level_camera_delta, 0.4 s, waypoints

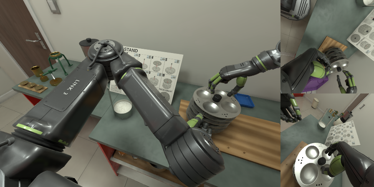R 336 327 358, 0 100 0, -92 0 39, 47, tips 15 16 124, 23 78 125, 6 78 125, -10 40 66, -21 40 60. L 189 316 221, 64 7 77, 5 -100 5, 2, tips 16 -41 122, 21 -56 124, 4 -60 124, -12 -61 121, -28 -63 109. Base. Camera 543, 0 68 73, 100 0 0

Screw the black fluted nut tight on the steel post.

R499500501500500500501t500500500i501500500m500500500r500501499l500500500 L539603521503501498510t499508503i500495502m500499502r500500500l500500500 B500500500
